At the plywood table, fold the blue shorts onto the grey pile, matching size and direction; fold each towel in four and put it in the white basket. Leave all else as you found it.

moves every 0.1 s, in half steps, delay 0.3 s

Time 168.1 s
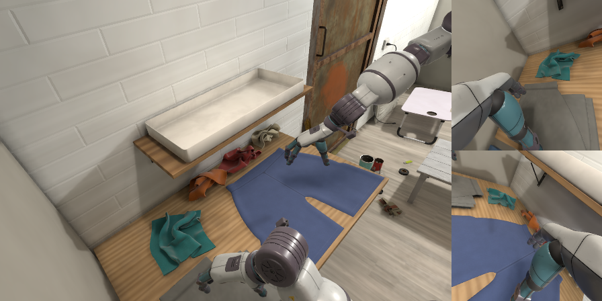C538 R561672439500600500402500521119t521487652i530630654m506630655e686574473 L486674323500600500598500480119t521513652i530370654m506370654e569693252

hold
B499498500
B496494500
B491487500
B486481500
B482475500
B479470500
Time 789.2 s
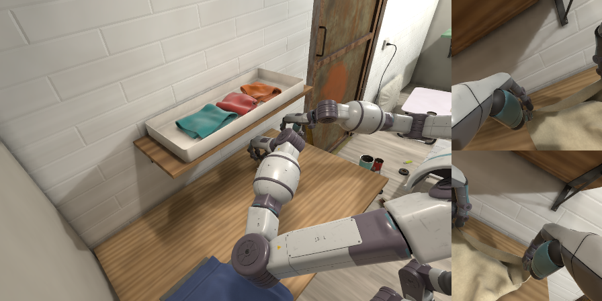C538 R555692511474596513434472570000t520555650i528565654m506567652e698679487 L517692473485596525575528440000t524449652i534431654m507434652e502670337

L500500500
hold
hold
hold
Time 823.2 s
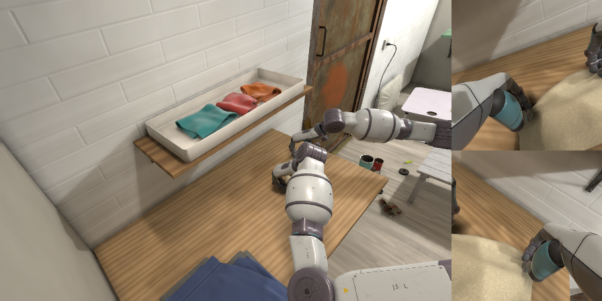C538 R567709491492600495418496557000t523552650i529571654m506571653e706671459 L544710440516599504589487456000t523447650i530428653m507431652e537676315

R502512500m501492497 Lt502477490m500507497
Ri499479491 Li500520492
Rt503524489 Lt502476489m500507497
Rm500491497 Li500521491
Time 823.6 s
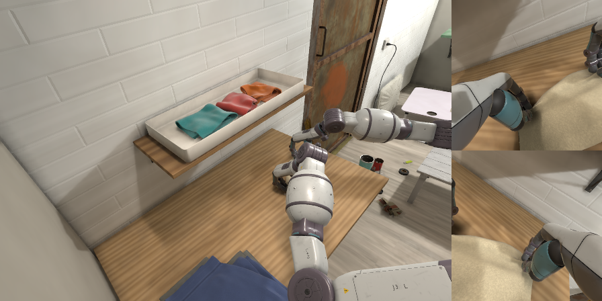C538 R567709490492600495418496557000t522552650i529571654m506570653e706671459 L544710440516599504589488456000t523448650i529428654m506432652e537676314

R500510500 L502506502t502476489
Rt503525489
Ri497480492 Li497520492m501507497
L500506500
Ri498479491m501491496
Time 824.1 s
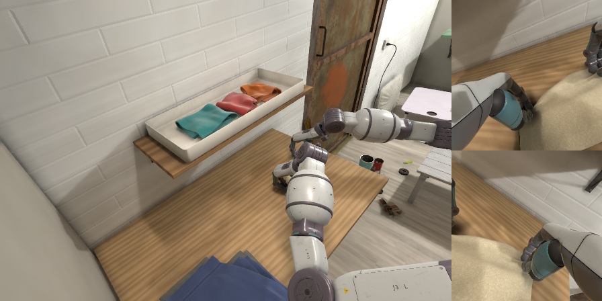C538 R567709490492600495418497557000t523552651i532570654m505569653e706671459 L545710440516599504589488456000t524447650i532429654m506433652e537677315

Rt504526488 Lt502475489i499521491
hold
Lm500507497
hold
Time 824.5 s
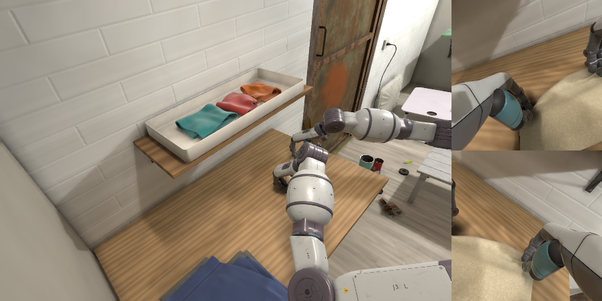C538 R567709490492600495418497557000t522552651i530570654m505569653e706671459 L545710440516599504589488455000t523447650i530429654m506434652e537677315

R502508500500500502500 L500502502502500502500
R506494497501500506500 L504488500505502511500
R511478493503502510500 L506472499508504517500
R515462490507504511500 L509460495510506519500
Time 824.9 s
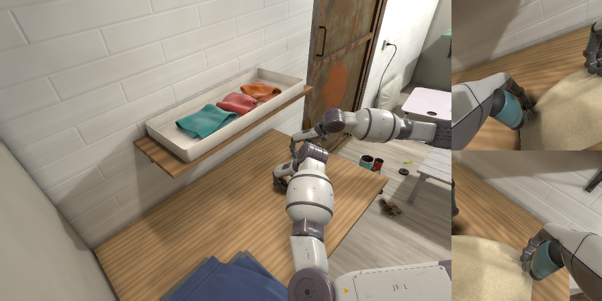C538 R567709490492600495418496557000t522553651i533568654m505569653e706671459 L545710440516599504589488456000t524447651i532429654m506433653e537677314

R518454486507506511500 L511454493510504519500
R518454484507506511500 L509454493510504517500
R520458486507504509500 L509456495508504515500
R520458486505504507500e527494507 L507458495507506513500e489482493
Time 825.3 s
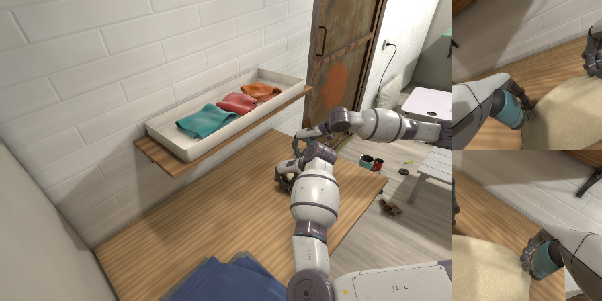C538 R569704489485599498420489559000t522553651i533568654m505569653e711672459 L546704440504599510588501452000t524447651i532429654m506433653e536676313

R520458486504504504500 L509458495505506509500e488480495
R522460484504504504500 L507458493503504506500e490482497
R522460484504504504500 L509460493503504506500i497522491
R522462484504504504500 L509460493503504506500
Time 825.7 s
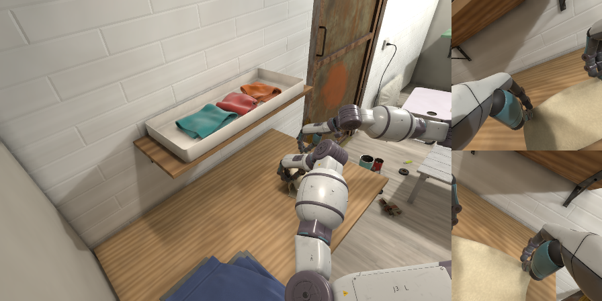C538 R573694486479598503423481561000t522553651i533568654m505569653e717673460 L547694439494599516586513450000t524447651i532429654m506433653e534673311

R520460484504504504500 L509458493503506506500
R522460484502506504500 L509458493503506506500t502475489m501508497
R522460484502506504500 L509460493505504507500t502474488
R522462484502504502500 L509462493503504506500
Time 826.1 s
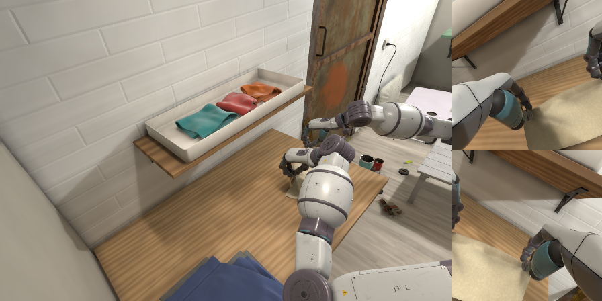C538 R578686483476597507425477562000t522553651i533568654m505569653e721671461 L548686437490598518583518448000t523447651i530429655m506434653e532670310

R520462482504502502500 L509462493503504506500i499523490e490482499
R520460482504504502500e511484509 L509462493504504504500e490480499
R520462482 L509462491504504504500
R520460484502504500500 L509462491504504504500
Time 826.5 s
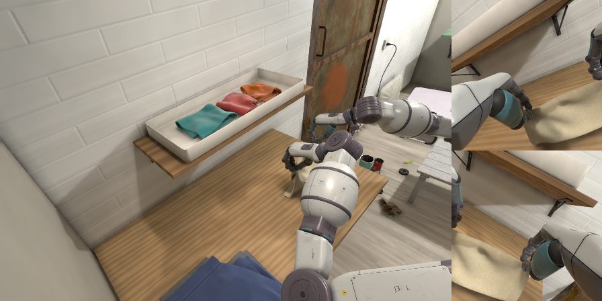C538 R582678480473596510428474565000t522553651i533568654m505569654e725671461 L550677436486597522580524445000t523447651i530429655m506434653e531668310

R520462482502504502500 L511462491504504504500
R520462482502504502500 L511462491504504504500
R522462482502504502500 L511460491502504504500
R520460480504504502500 L511460491502504504500
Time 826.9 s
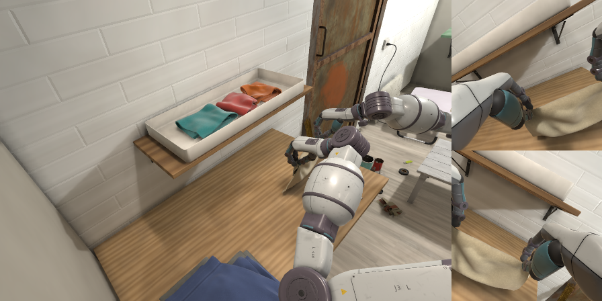C538 R586669476472595512431471566000t522553651i533568654m505569654e727668463 L552669434484595525578528444000t525447651i533429655m506434653e530664310

R520458480504504502500 L511460489504504504500e494480501
R520458482502504502500 L511458489504504504500e492478499
R520458484502504502500 L511458489
R515464488 L507462493500502502500
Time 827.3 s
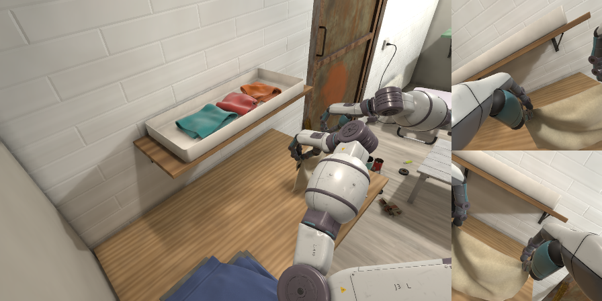C538 R590661472470594515433468567000t522553651i533568654m505569654e729667463 L554661433481594527575531442000t525447651i533429655m506434653e529662310

R507470493 L504468496
R502482496e497484508
L500496500
L500500500
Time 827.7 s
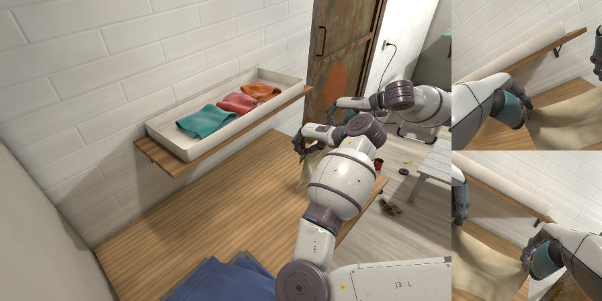C538 R594653469469593517435466568000t522553651i533568654m505569654e729664464 L556652431480594529573534441000t525447651i533429655m506434653e527658311

hold
hold
hold
hold
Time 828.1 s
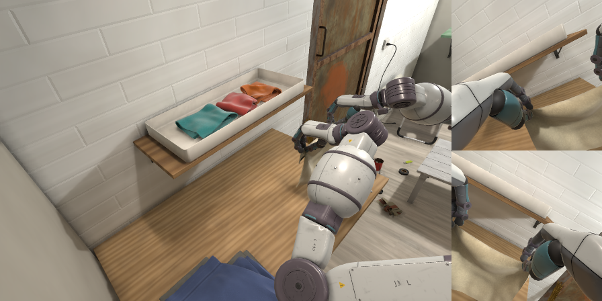C538 R594651469469594517435466568000t522553651i533568654m505569654e729662465 L556651431480594529574534441000t525447651i533429655m506434653e527657312

hold
hold
L500500500502500500500
hold
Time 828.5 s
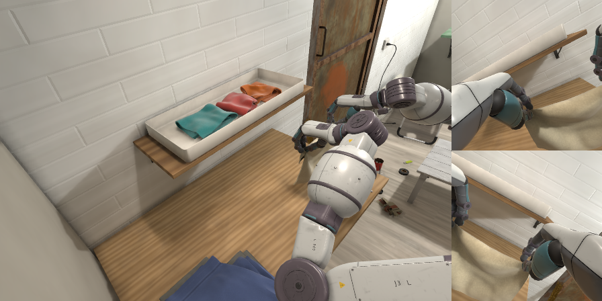C538 R594651469469594517435466568000t522553651i533568654m505569654e729662465 L556651431480594529574534441000t525447651i533429655m506434653e527657312

hold
hold
hold
hold
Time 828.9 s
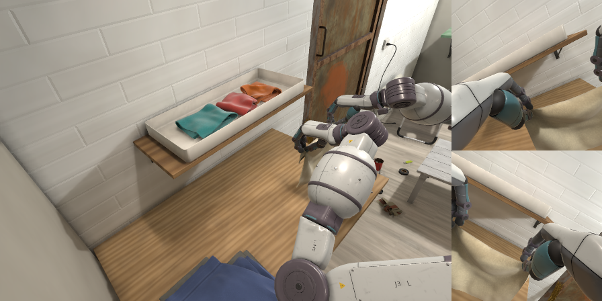C538 R594651469469594517435466568000t522553651i533568654m505569654e729662465 L556651431480593529573534442000t525447651i533429655m506434653e527657312

hold
hold
hold
hold
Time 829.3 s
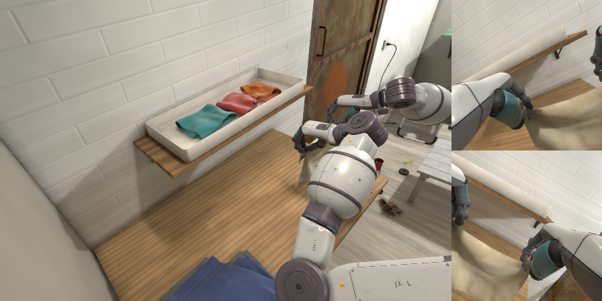C538 R594651469469594517435466568000t522553651i533568654m505569654e729662465 L556651431480593529573534442000t525447651i533429655m506434653e527657312

hold
hold
hold
hold
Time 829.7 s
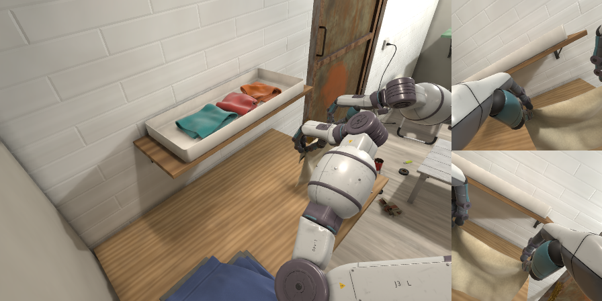C538 R594651469469594517435466568000t522553651i533568654m505569654e729662465 L556651431480593529573534442000t525447651i533429655m506434653e527658312

R507512493 L507512493500500498500
R514524485 L514524485
R516530482500500498500 L518532480498500498500
R514528483498500498500 L516532482e500506480
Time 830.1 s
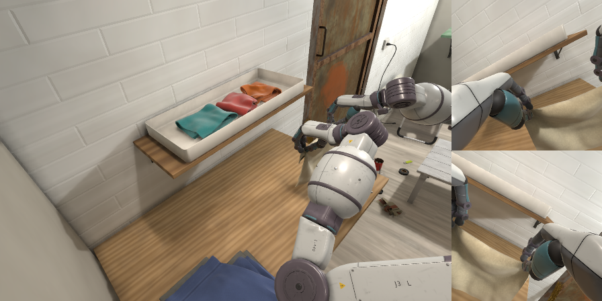C538 R594652469469594517435466568000t522553651i533568654m505569654e729662465 L556651431480593529574534442000t525447651i533429655m506434653e527658312

R509538487 L511538487498500498500
R504544496496502498500 L502544496496500496500
R491540511496502496500 L491540511
R479528524496500496500 L480528522496500496500
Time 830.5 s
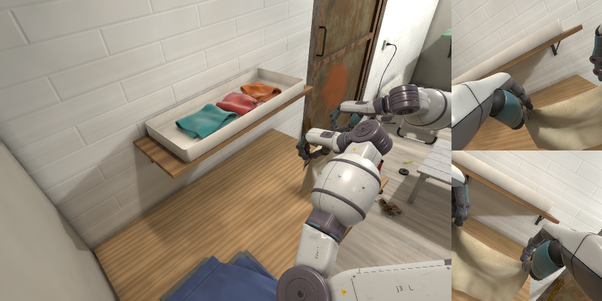C538 R597658465470594516435467568000t522553651i533568654m505569654e732665464 L559658427481594529574533441000t525447651i533429655m506434653e528660308

R475518526 L475518528
R477512524498500498500e486494503 L477512526498502498500
R478510522498500498500 L480510522500502498500
R479512524 L478510522500500498500
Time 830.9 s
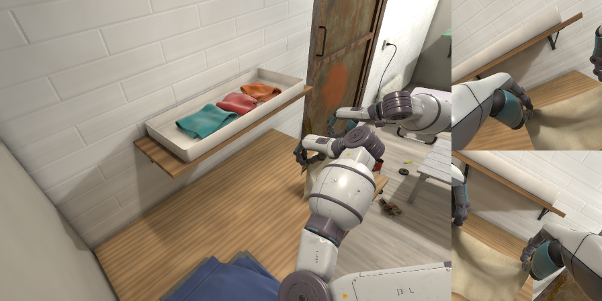C538 R595665468473595514434471570000t522553651i533568654m505569654e732668462 L557665429484595526575529441000t525447651i533429655m506434653e528662306

R477520524498500500500 L477518524
R475522526498500500500 L475522526498500498500
R475524526498500498500 L475526526e502502504
R477524526 L475524526500500498500e500502504
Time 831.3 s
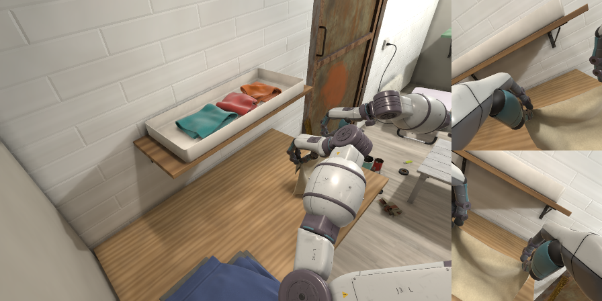C538 R590668473474596513434472570000t522553651i533568654m505569654e729667463 L553667434486596526575528440000t525447651i533429655m506434653e529663308

R477524524 L477524524e502506504
R480524522498500500500 L480524522500500498500
R482524520 L482524520
R482526520 L482526520
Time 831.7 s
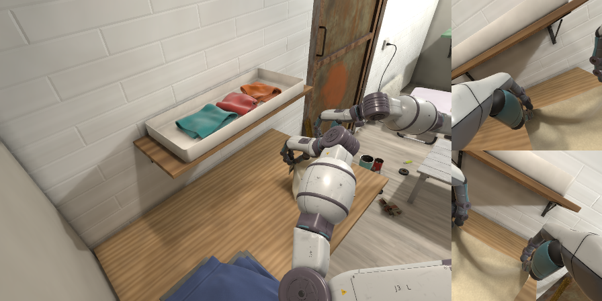C538 R585673478475596512433474570000t522553651i533568654m505569654e725669462 L548673440487596525575526440000t525447651i533429655m506434653e529664309

R482526520500500500500e490502497 L482526518500500500500
R482526520e488500499 L482526520
R480528522500500498500e486502497 L478530522498500498500
R477536524498500498500e483508494 L477534526
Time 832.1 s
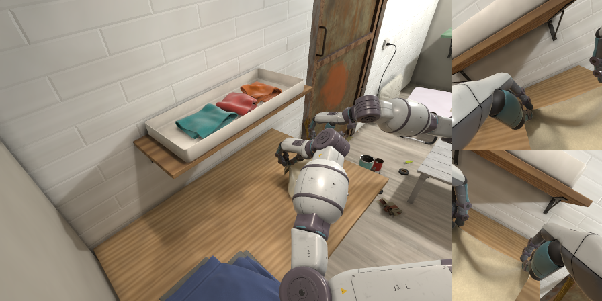C538 R581678482476596511433475570000t522553651i533568654m505569654e722670461 L544678444488596524576525440000t525447651i533429655m506434653e530666310

R475534528e481508494 L473534525
R475538528498502500500e481508494 L475536526500500498500
R477534526 L477534524
R478532522498500500500 L479532524500500498500
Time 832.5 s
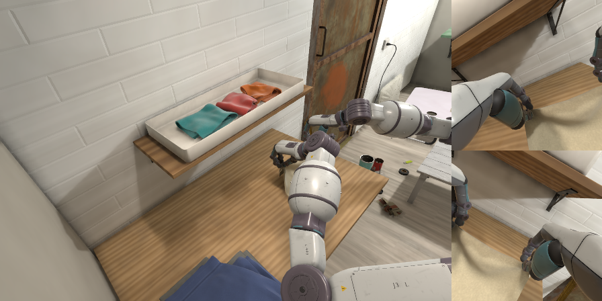C538 R577685487477597510433477570000t522553651i533568654m505569654e719671461 L539684449489597523576523439000t525447651i533429655m506434653e531667312

R478534522498500498500 L480534522498500498500
R480530522 L480530522
R487520513 L486520515
hold
